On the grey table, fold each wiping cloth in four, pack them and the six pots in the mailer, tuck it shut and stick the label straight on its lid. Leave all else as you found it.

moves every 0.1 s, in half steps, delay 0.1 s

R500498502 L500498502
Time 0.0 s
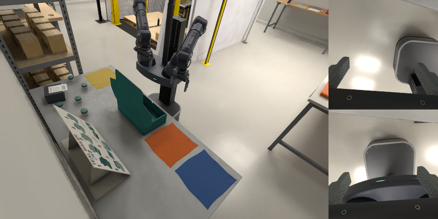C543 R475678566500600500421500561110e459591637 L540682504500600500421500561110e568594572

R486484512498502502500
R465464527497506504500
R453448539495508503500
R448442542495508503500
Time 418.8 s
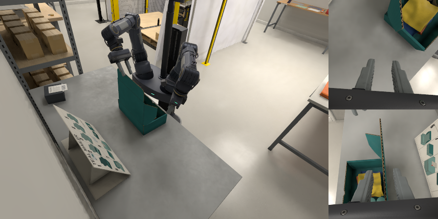C543 R462631454546568443424497435030e454597563 L519653413475597506522500598028e542605487

R499500504500500500497
hold
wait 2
R501498504
hold
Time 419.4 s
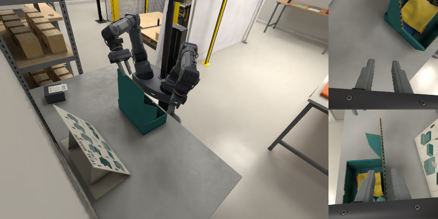C543 R462631454546568443424497435027e454597564 L519653413475597506522500598028e542605487

hold
hold
R507510493
R513520484500500498500
R518526479503500496500
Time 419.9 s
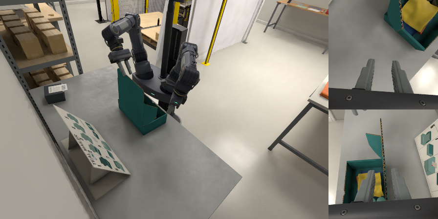C543 R462632453546568443424497435027e454597563 L519653413475597506522500598028e542605487

R517524481
R519524481502500498500
R517522483
R510514489500500498500
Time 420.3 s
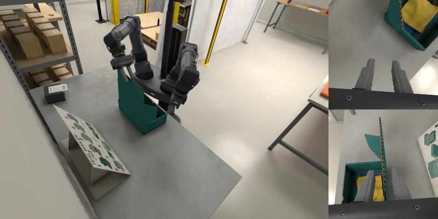C543 R466637448547568444424499435027e455599558 L519653413475597506522500598028e542605487

hold
hold
hold
R500500502500500500497
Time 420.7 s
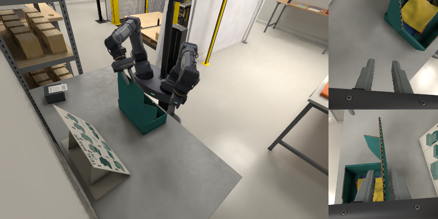C543 R467639447547568444424500435027e455600557 L519653413475597506522500598028e542605487

hold
hold
hold
R499498504500500500497
hold
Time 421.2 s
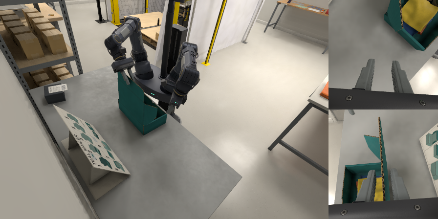C543 R467639447547568444424500435024e455600556 L519653413475597506522500598028e542605487

R499498504500500500497
hold
R499498504500500500497
hold
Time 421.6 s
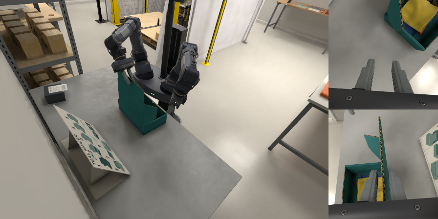C543 R467639447547568444424500435017e455600556 L519653413475597506522500598028e542605487

R499498504500500500497
Re507500497
R502498502498500500497
hold
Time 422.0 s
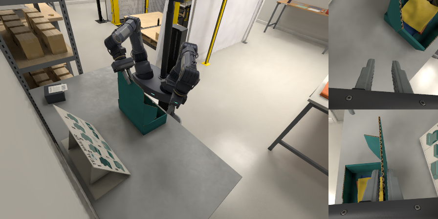C543 R467639447547568444424500435011e456600556 L519653413475597506522500598028e542605487

hold
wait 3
R497496504
hold
hold
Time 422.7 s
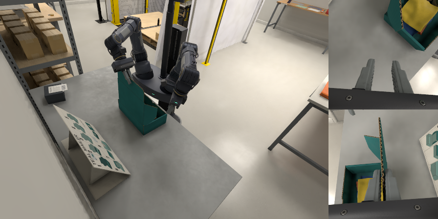C543 R467639447547568444424500435007e456600556 L519653413475597506522500598028e542604487

hold
R503500505492500509500
R505500507487500518500
R507498509482500521500
R507498509482500521500
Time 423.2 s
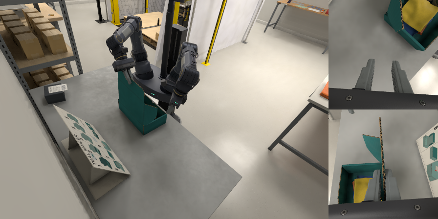C543 R468639447543568441424492435007e457598559 L519653413475597506522500598028e542604487

R506500511482500521500
R508500512482500521500
R508500512482500521497
R509502510482500521500
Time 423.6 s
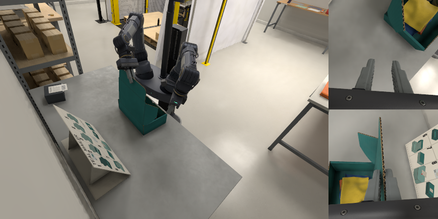C543 R469639448533566432427473438008e460595566 L519653413475597506522500598028e542605487

R507502509482500521500
R509504510482500521507
R507502509480500523500
R509500510480500523500
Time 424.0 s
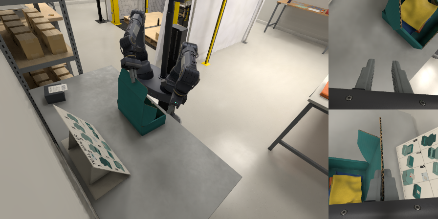C543 R471641450524561425432455442003e462593572 L519653413475597506522500598028e542605487

R508500512480500523500
R511502510480500521500
R509504510480500523500
R507506509480500523500
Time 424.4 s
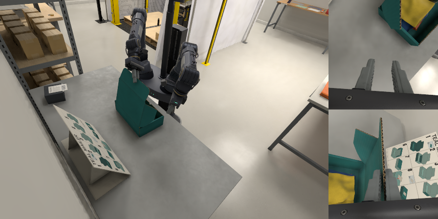C543 R473642452515554417440438449007e465592577 L519653413475597506522500598028e542605487

R507506509480500523500
R507506509480500521500
R507508509480500521500
R505510507480500521500
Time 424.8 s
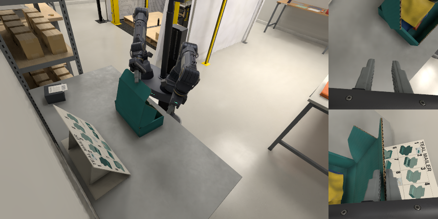C543 R475643453508544411451423458008e467591580 L519653413475597506522500598028e542605487

R505510507480500523500
R505510507482500523500
R505512507482500521500e516504490
R503510505483500519500e512504488
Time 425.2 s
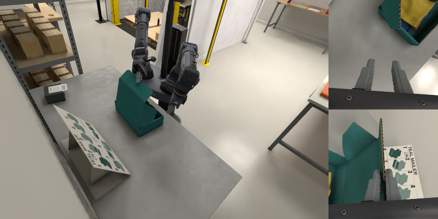C543 R476645454502532405464412469007e471591580 L519653413475597506522500598028e542605487

R501508504488502512500e508504489
Re505502495
hold
hold
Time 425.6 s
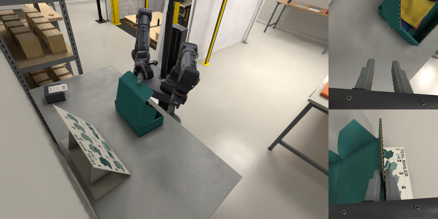C543 R477647455499525403472407477007e473592579 L519653413475597506522500598028e542605487

R493502491492500509500
R491502482487500516500
R491504482485500520500
R492506488485500520500
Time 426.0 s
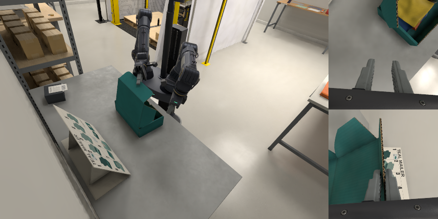C543 R476647453498520402477405481007e473592576 L519653413475597506522500598028e542605487

R489506494483500519500
R490506496483500517500
R490506496483500517500
R490508496483500519500
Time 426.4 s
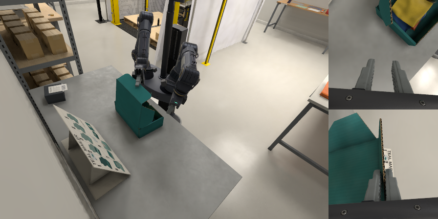C543 R474648451496509400490401492007e476594571 L519653413475597506522500598028e542605487

R490508496485500520500
R490508496485500520500
R490508496483500519500
R492508497483500517500
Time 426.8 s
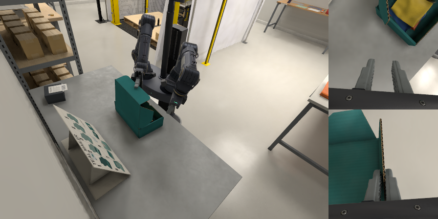C543 R472650449495498400504400502007e480598565 L519653413475597506522500598028e542605487

R496504499490500511500
hold
R500496502498500502500
hold
hold
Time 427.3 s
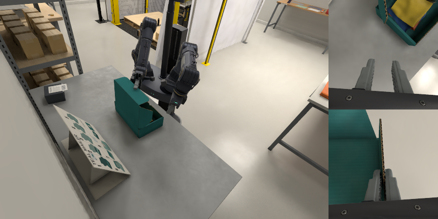C543 R471652449496490401512401509007e482600560 L519653413475597506522500598028e542605487

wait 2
R496500499493500507500
R494504497487500514500
R492508497485500518500
R492508497483500517500
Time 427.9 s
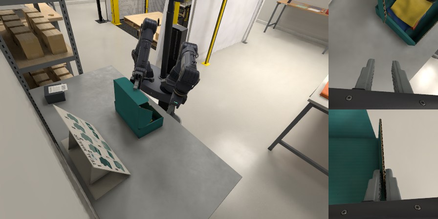C543 R471652448496486401516402513007e483602558 L519653413475597506522500598028e542605487

R490508496483500515500
R490508496485500516500
R490508496485500518500
R492508497485500518500
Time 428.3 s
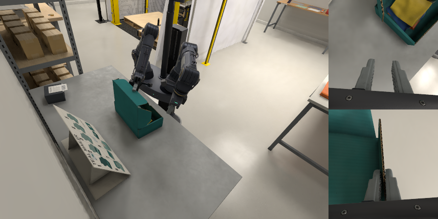C543 R469654447498476403527406523007e486607550 L519653413475597506522500598028e542605487

R492506497485498516500
R492506497486498514500
R494504499490500511500
R498500502
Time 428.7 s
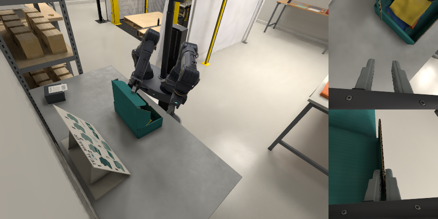C543 R468656445502467406537413532007e488614543 L519653413475597506522500598028e542605487

hold
hold
R503492505506500489514
R505488507514500480500
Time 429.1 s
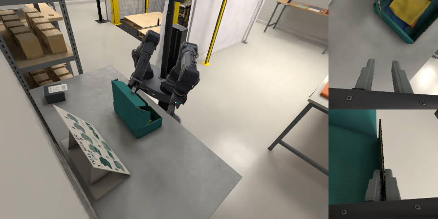C543 R467657445502466406540414532007e488615543 L519653413475597506522500598028e542605487

R507486509518500475500
R505486507518500475500
R505488507518500475500
R503490507520500475500
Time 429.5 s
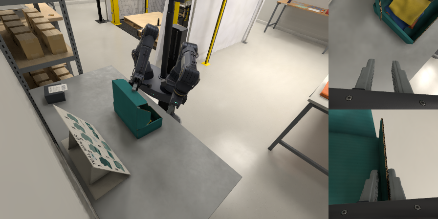C543 R469654446498478402525405521021e485607551 L519653413475597506522500598028e542605487

R503490507520500477500
R503488507520498475500
R501488504520498475500
R499488504520500475500
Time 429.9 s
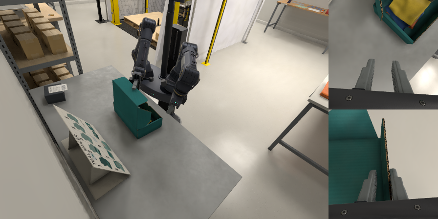C543 R469652447496493400507400506021e480600560 L519653413475597506522500598028e542605487

R501488504520500475500
R503488507520500475500
R501488506520500477500
R501486504520500477500
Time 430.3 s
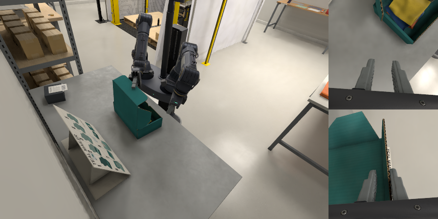C543 R470650447496510401489401491021e474596567 L519653413475597506522500598028e542605487

R501486504520500475500
R501486504522500475500
R501484504520500477500
R501482504518500477500
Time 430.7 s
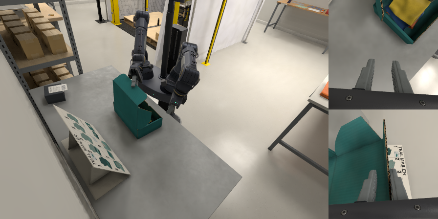C543 R470648447499525403472407476021e469593572 L519653413475597506522500598028e542605487

R501490504513500486500
R499494504505500495500
hold
hold
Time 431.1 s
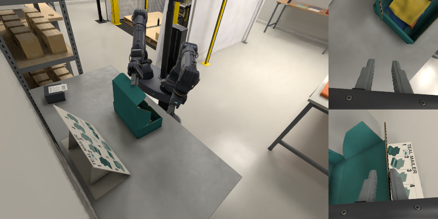C543 R470646448502534406462413467021e466592574 L519653413475597506522500598028e542605487

R502490523500500500500
R503482543500500498500
R501476557503500496500
R492478559505502495500
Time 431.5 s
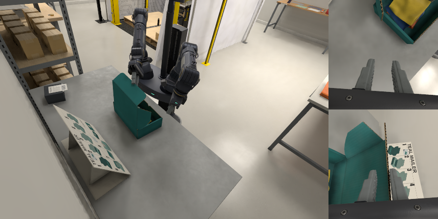C543 R471644452503534406461414467021e466591579 L519653413475597506522500598028e542605487

R484480568510502488500
R479484578517504481500
R469484586520506477500
R464482591522508477500
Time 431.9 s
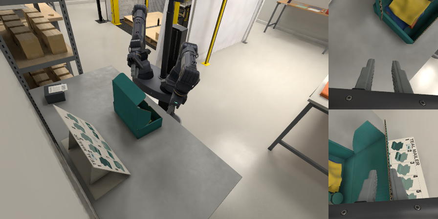C543 R468640465504541409454420462021e464589593 L519653413475597506522500598028e542605487

R456486590522506477500
R453490585522506477500
R456498568519506483500e451512553
R465504549516506489500e458512533
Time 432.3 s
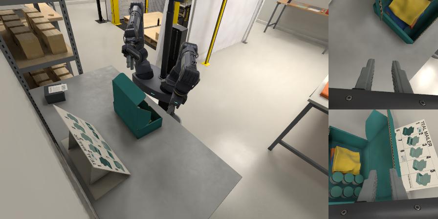C543 R459637483508553416440435453021e454590610 L519653413475597506522500597028e542605487

R473512538516504490500e428518520
R467512539516504490500e388532518
R449516550518506491500e380542524
R437524560520508489500
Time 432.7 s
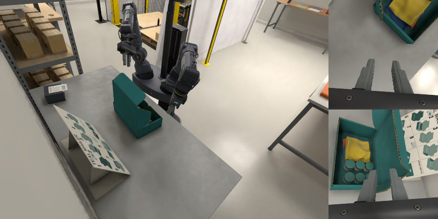C543 R453640492511562423434447448021e438595615 L519653413475597506522500598028e542605487

R438538565524508488500
R446540558524506490500
R468526535515502494500
hold
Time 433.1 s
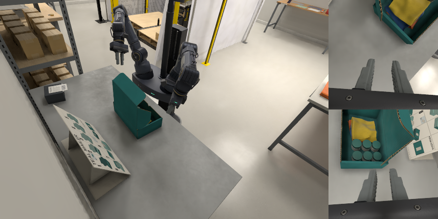C543 R440646504512573433427461444021e422603621 L519653413475597506522500598028e542605487

hold
hold
hold
hold
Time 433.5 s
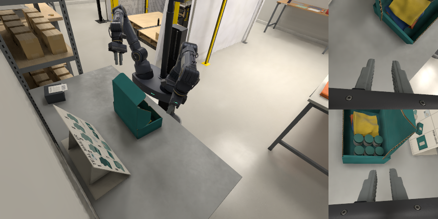C543 R438648505513574434427462443021e422604622 L519653413475597506522500598028e542605487

R502500502
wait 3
Re508496501
Re524488502
Re534484502
Re534482502
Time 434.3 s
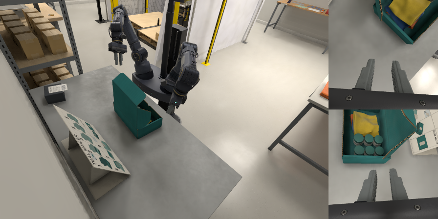C543 R439648505513574434427462443021e424603622 L519653413475597506522500598028e542605487

Re531486499
Re527486498
Re525490498
Re520490499
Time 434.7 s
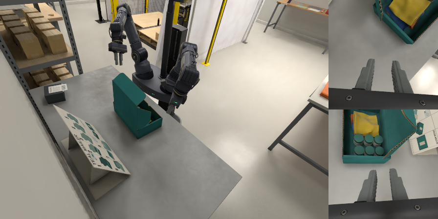C543 R439648505513574434427462443021e430600622 L519653413475597506522500598028e542605487

R496502499500500500497 L498498500498502502497
R482512485 L489498492497512508500
R468522470502498498500 L480498485496524513500
R466524462504496499500e561464429 L477500482497528518497
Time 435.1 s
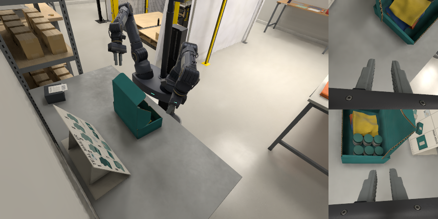C543 R437649504513574434427463443021e435597620 L518652412473596506525501597025e542605486

R468522462502498498497e553472426 L474502484497528518500
R473522469502498498497 L474502485495528517497
R478520474500498498497 L472502487495530517500
R482518475500500500497 L471502489497528518497
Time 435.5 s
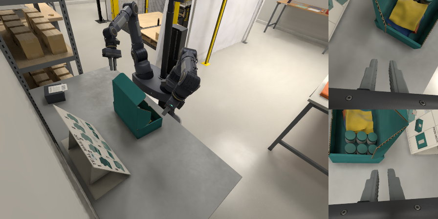C543 R430654496515576437427465441015e445591606 L513653408463592510544508589019e542610479

R486518473500502500497 L471504491497528518500
R495516471500502500497 L469504493495526517497
R497516471 L466508496495522517500
R501514470500502502497 L461514502497520516497
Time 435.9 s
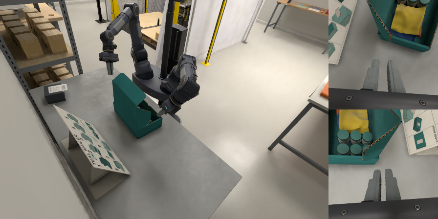C543 R428658490515576437427466441007e449590595 L506654405454587516560517578013e541617473

R503514470 L454518506497520516500
R509516469 L447522511497522516497
R513514472502500500500 L445526515497520516500
R519512473 L442530521497520516497
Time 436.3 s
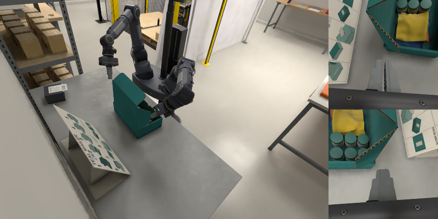C543 R428662483514577437427465441000e451591587 L497658406447582522569526568003e540620470

R522510477500502500500 L446528519497518516500
R514504486 L465516514498512510500e484506497
hold
hold
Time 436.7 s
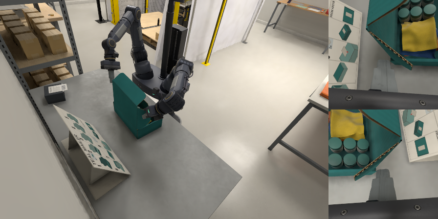C543 R432664477514577438426466442000e453591582 L487664409442577528573534559000e537621469

hold
hold
hold
R506500503 L500498510
R514500502 L501500518
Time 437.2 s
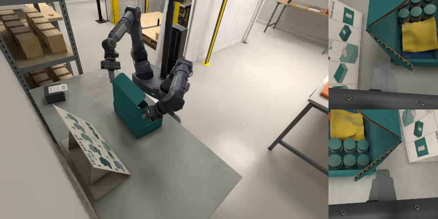C543 R432664477514577438426466442000e453591582 L487664409442577527574534559000e537621470

R518498501 L503498521
R520498499 L503498521
R518500499 L501498520
R518500499 L500498522
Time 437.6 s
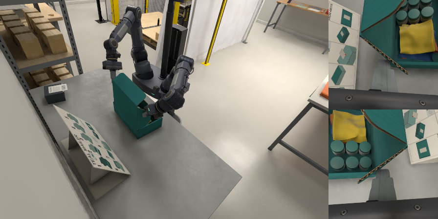C543 R435664477514577438426466442000e454591582 L487664412442577527573534559000e538617473

R518500499 L498498522
R519498497e513500492 L499498520
R519498495 L496498522
R517498495 L496498522
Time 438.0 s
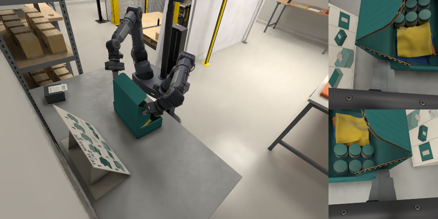C543 R439664476514577438426466442000e456591582 L487664416442577527573534559000e540614476

R515500494 L494498521
R515500494 L495498519
R511500496 L496498513
hold
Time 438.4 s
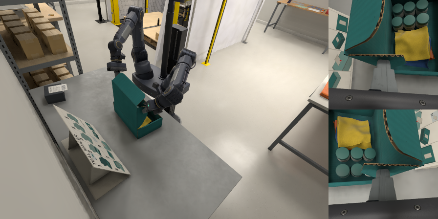C543 R442664474513577438426466442000e458591581 L486664419442577527573534559000e541611479

hold
L499498504
R501498504 L501498504
R509502510 L507502509
R514504513498500502500 L514504514498500502500
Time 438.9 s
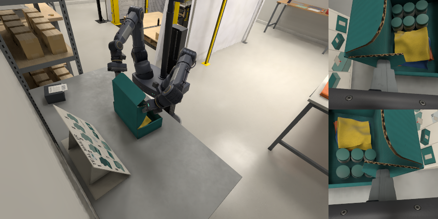C543 R443664474513577438426466442000e458591581 L486664420442577527573534559000e541610479

R518508515 L517508517497500504500
R517508517498498502500 L517508517
R517510517497498504500 L515510517498500502500
R518510515497500504500 L513510516498500502500
